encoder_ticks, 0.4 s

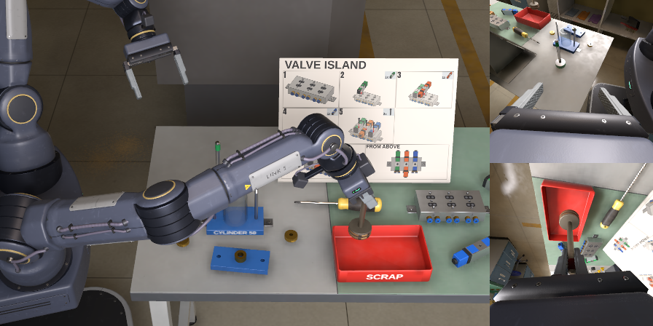R joints 20 59 58 44 -75 68 18, 751 -286 984, 52 -3 -85, 5 100 0, 11. L joints 22 11 1 109 33 65 59, 410 210 978, 16 -74 -65, -98 -16 -6, 110. Torso joints 453. Base. Camera 245 -1216 2037, 19 71 -68, 97 -26 0
2279,2719,2704,2554,1189,2817,2254,11,2297,2174,2056,3292,2425,2786,2719,110,453,0,0,2048

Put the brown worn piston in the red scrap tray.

2286,2741,2684,2557,1180,2782,2269,0,2297,2174,2056,3292,2425,2786,2718,110,453,0,0,2048
